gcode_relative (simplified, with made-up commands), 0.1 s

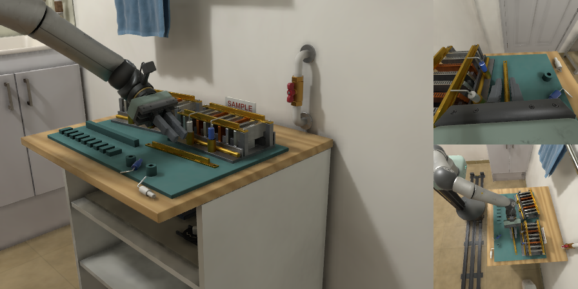R 548 -538 61, 10 -84 -53, -99 -11 0, 18. Base. Camera -59 -1367 400, 62 71 -34, 75 -66 -2

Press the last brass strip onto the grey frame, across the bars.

G91 G1 X0.0 Y0.4 Z-1.0
